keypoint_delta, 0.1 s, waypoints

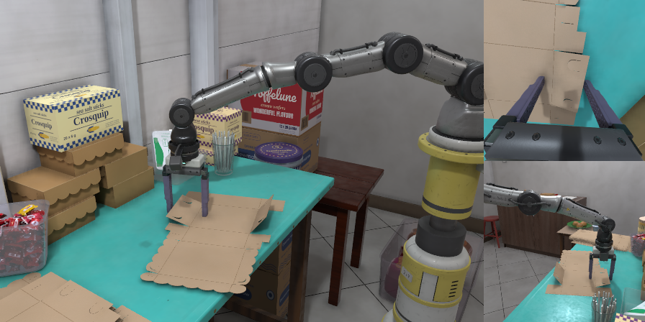R -126 497 922, 1 100 0, -98 1 19, 75. Camera 510, 0 37 93, 100 -1 0

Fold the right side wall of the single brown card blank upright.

R501502500493502502504500499
